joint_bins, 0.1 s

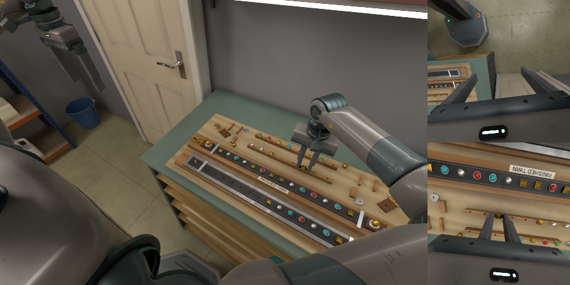R joints 77 47 -82 97 -99 89 -127, 624 -299 39, 0 0 -100, 7 100 0, 25. L joints 118 73 -84 124 -63 112 -123, 401 397 334, 0 0 -100, 0 100 0, 128. Torso joints 712. Base. Camera 118 -285 666, 54 39 -74, 51 -86 -8

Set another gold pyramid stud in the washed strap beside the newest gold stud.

128 128 128 128 128 128 128 0 128 128 128 128 128 128 128 255 128 128 128 128
